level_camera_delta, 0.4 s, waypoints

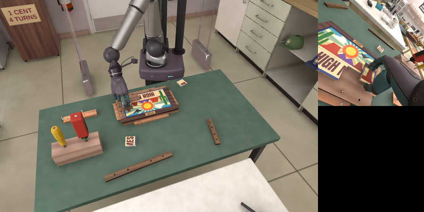R -174 781 774, 0 100 0, 32 0 -95, 43, tips 15 18 124, 24 76 125, 6 76 125, -10 43 56, -22 42 51. Base. Camera 1675, 0 73 69, 100 0 0

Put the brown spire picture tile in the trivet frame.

R504513502499501501486t501513498i499492499m500494499r500500500l501499501 B499499500
